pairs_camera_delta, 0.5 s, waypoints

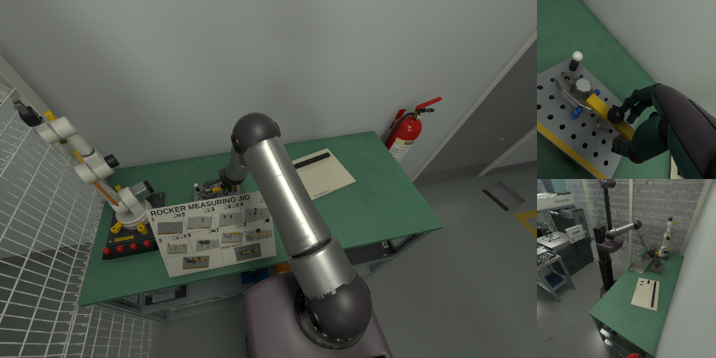R -184 30 1025, -1 60 80, -44 -72 53, 35, tips 15 23 124, 25 79 126, 6 67 124, -10 41 66, -21 39 60. Base. Head -11 53. Camera 927, 0 -60 -80

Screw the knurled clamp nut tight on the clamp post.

position x=-6 y=-10 z=+10 rotation rx=-0.7 ry=+0.0 rz=-0.1 grip=-4 thumb thumb_x=+0 thumb_y=+0 thumb_z=+0 index index_x=-2 index_y=-11 index_z=-1 middle middle_x=+0 middle_y=+3 middle_z=+1 ring ring_x=+0 ring_y=+0 ring_z=+0 little little_x=+0 little_y=+0 little_z=-1 | base forward=+0 left=+0 turn_left=+0.0
